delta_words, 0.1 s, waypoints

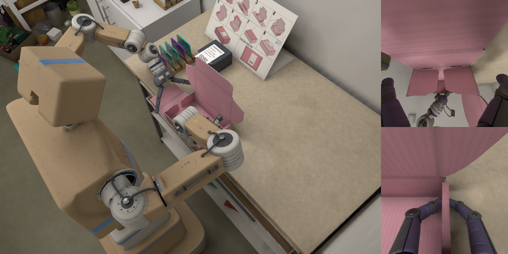R 28 1097 648, 53 74 41, 61 0 -80, 3, tips 0 -9 145, 0 10 146. L -167 1083 817, 45 67 -59, 80 -1 60, 126, tips 0 101 127, 0 -103 129. Base. Camera 1968, -9 84 53, 99 11 0

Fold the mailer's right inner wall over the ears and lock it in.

R down 1 ccw 1 close 2t500522487i500467479 L right 1 down 1 ccw 1t500500500i500500500 B500500500
